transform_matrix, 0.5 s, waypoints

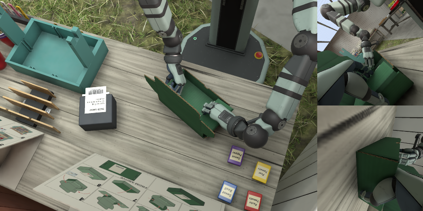R 498 -93 21, 64 -34 -69, 41 91 -7, 15, tips 13 24 103, 19 51 105, 5 53 105, -10 40 52. L 543 93 65, -15 -33 -93, 37 85 -36, 60, tips 13 4 105, 18 -67 106, 4 -70 105, -11 -66 102. Base. Camera 920 149 1111, -30 -22 -93, -36 93 -10
right matrix: -0.650 0.409 0.640 0.498 0.235 0.910 -0.343 -0.093 -0.723 -0.073 -0.687 0.021; gripper: 0.015; thumb: 0.013 0.024 0.103; index: 0.019 0.051 0.105; middle: 0.005 0.053 0.105; ring: -0.010 0.040 0.052
left matrix: -0.918 0.370 -0.146 0.543 0.397 0.855 -0.334 0.093 0.002 -0.364 -0.931 0.065; gripper: 0.060; thumb: 0.013 0.004 0.105; index: 0.018 -0.067 0.106; middle: 0.004 -0.070 0.105; ring: -0.011 -0.066 0.102
base: 0.000 0.000 0.000

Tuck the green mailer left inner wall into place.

right matrix: -0.627 0.411 0.662 0.498 0.222 0.909 -0.353 -0.094 -0.747 -0.075 -0.661 0.014; gripper: 0.000; thumb: 0.013 0.030 0.103; index: 0.019 0.051 0.106; middle: 0.004 0.054 0.105; ring: -0.009 0.039 0.051
left matrix: -0.917 0.388 -0.086 0.544 0.398 0.897 -0.194 0.092 0.002 -0.212 -0.977 0.058; gripper: 0.048; thumb: 0.013 -0.004 0.106; index: 0.018 -0.061 0.105; middle: 0.004 -0.065 0.104; ring: -0.011 -0.061 0.103
